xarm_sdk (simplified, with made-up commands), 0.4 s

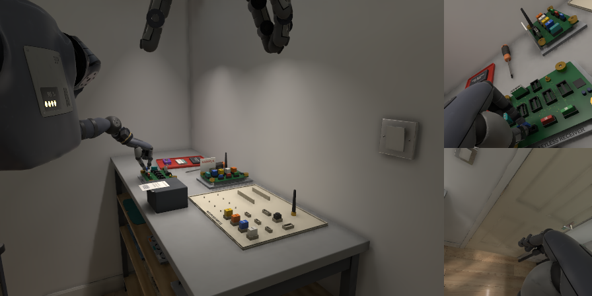R 400 -269 454, 0 0 -100, 100 0 0, 96, tips 15 -12 123, 21 106 124, 4 106 125, -13 107 122, -28 104 102. L 148 674 64, 9 4 -100, -87 -48 -9, 0, tips 15 -39 124, 16 -54 126, 6 -45 63, -10 -43 56, -22 -42 51. Base. Camera 390 -574 414, 6 97 -21, 100 -6 0
right.set_servo_cartesian([399.8, -269.5, 453.7, -180.0, 0.0, 90.0])
right.set_gripper_position(850)
right.move_thumb(15.0, -12.1, 123.1)
right.move_index(21.1, 105.6, 124.2)
right.move_middle(4.0, 106.3, 125.3)
right.move_ring(-12.5, 106.7, 121.6)
right.move_little(-28.1, 104.4, 102.2)
left.set_servo_cartesian([148.4, 673.8, 64.2, -174.7, -0.5, -61.5])
left.set_gripper_position(0)
left.move_thumb(14.7, -39.2, 124.2)
left.move_index(16.3, -53.8, 125.7)
left.move_middle(6.5, -45.3, 63.0)
left.move_ring(-10.2, -42.6, 55.7)
left.move_little(-22.1, -41.8, 50.9)
base.move(0.0, 0.0, 0.0)

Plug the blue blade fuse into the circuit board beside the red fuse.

right.set_servo_cartesian([399.7, -269.8, 453.6, -180.0, 0.0, 90.0])
left.set_servo_cartesian([149.3, 672.9, 62.5, -174.7, 0.1, -62.0])
left.move_thumb(16.7, -52.1, 119.9)
left.move_index(18.4, -40.2, 120.5)
left.move_middle(6.5, -45.0, 63.0)
left.move_ring(-10.3, -42.8, 55.4)
left.move_little(-21.3, -41.0, 50.8)
